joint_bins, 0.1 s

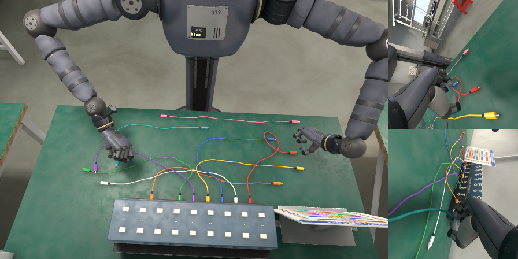R joints 19 78 -63 115 -7 -10 13, 453 -311 882, 66 -18 -73, 27 96 0, 2, tips 17 35 106, 19 59 108, 7 45 62, -10 43 55, -22 42 50. L joints 82 66 -121 83 -53 81 5, 365 379 881, 8 -41 -91, 98 18 0, 10, tips 18 -29 106, 18 -65 108, 6 -43 74, -10 -41 65, -22 -39 59. Torso joints 787. Base. Camera 791 -37 1760, -49 1 -87, -2 100 2

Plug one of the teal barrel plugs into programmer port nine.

157 123 100 122 150 135 107 1 128 128 128 128 128 128 128 128 128 128 128 128 128 128 128 128 128 128 128 128 128 128 26 128 128 128 128 128 128 128 128 128 128 128 128 128 128 128 128 128 128 128
